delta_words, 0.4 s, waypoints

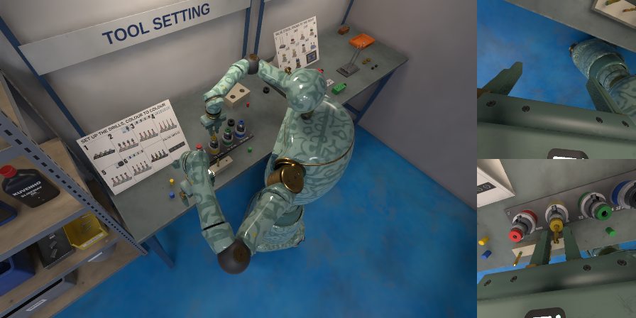R -58 902 757, 0 100 0, 80 0 61, 22. L -90 827 392, 0 100 0, 71 0 70, 110. Base. Camera 1069, 6 83 56, 100 -7 0

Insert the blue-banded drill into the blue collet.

R up 3 tipaway 0 L away 1 tipaway 0 B500500499
